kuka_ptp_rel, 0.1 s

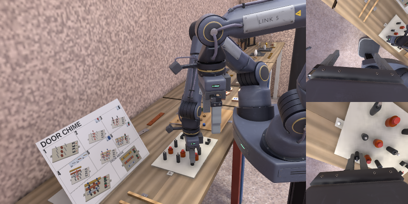R joints -35 58 -4 107 -28 29 58, 373 24 32, -1 0 -100, 1 -100 0, 14. L joints -11 -4 -10 102 -21 83 3, 350 304 358, 0 0 -100, 0 -100 0, 110. Torso joints 583. Base. Camera 464 883 651, 5 -92 -38, -100 -2 -9

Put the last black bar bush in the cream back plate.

R: PTP_REL {A1 -0.01, A2 0.09, A3 0.00, A4 -0.08, A5 0.01, A6 0.00, A7 0.02}
R: GRIP(25.4)
